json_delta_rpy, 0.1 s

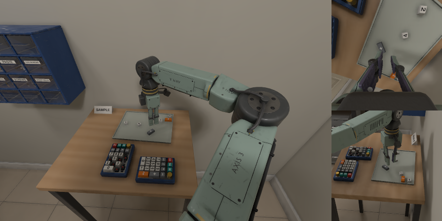R 734 6 69, -1 0 -100, 96 29 -1, 21. Base. Camera 242 -8 510, 78 -7 -62, -10 -100 0

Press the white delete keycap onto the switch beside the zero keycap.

{"arm": {"position": {"x": 12.5, "y": -9.7, "z": -5.5}, "rotation": {"roll": -0.1, "pitch": 0.1, "yaw": -3.8}}}
